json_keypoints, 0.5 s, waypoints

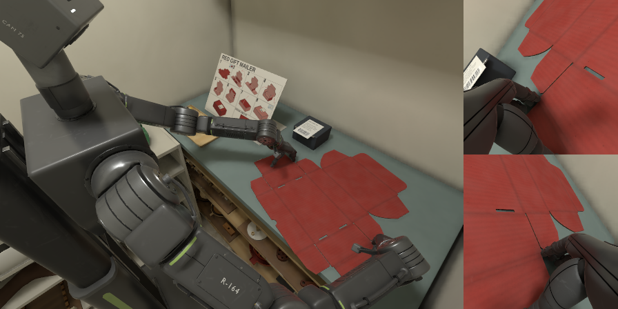R 536 -473 795, -6 -7 -100, 93 37 -8, 81, tips 13 -10 103, 18 89 104, 3 92 105, -11 90 102, -24 88 86. L 605 -46 795, -7 6 -100, -97 25 8, 81, tips 13 10 103, 18 -90 104, 4 -93 105, -11 -90 102, -24 -88 86. Base. Camera 80 -471 1488, 39 60 -70, 80 -59 -6
{"right": {"points": [542.2, -465.4, 915.0, 488.9, -491.7, 799.2, 582.2, -454.9, 791.6], "thumb": [12.6, -10.4, 103.3], "index": [17.6, 89.1, 104.2], "middle": [2.5, 92.3, 105.3], "ring": [-10.5, 89.9, 102.2], "little": [-23.7, 87.8, 85.8]}, "left": {"points": [613.4, -53.4, 915.0, 556.8, -34.0, 799.4, 654.0, -58.8, 791.5], "thumb": [12.7, 10.4, 103.3], "index": [17.7, -89.5, 104.1], "middle": [3.5, -93.4, 105.2], "ring": [-10.5, -90.1, 102.1], "little": [-23.6, -87.9, 85.7]}, "base": [0.0, 0.0, 0.000]}

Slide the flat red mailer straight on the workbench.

{"right": {"points": [511.8, -453.6, 912.1, 457.9, -480.7, 796.8, 550.4, -442.0, 788.3], "thumb": [12.5, -10.3, 103.3], "index": [17.8, 89.0, 104.3], "middle": [4.6, 86.2, 105.5]}, "left": {"points": [536.5, -35.9, 912.1, 478.2, -18.0, 797.2, 575.7, -41.3, 788.2], "thumb": [12.7, 10.3, 103.3], "index": [17.7, -89.0, 104.3], "middle": [3.8, -85.7, 106.1]}, "base": [-0.2, 0.0, 0.000]}
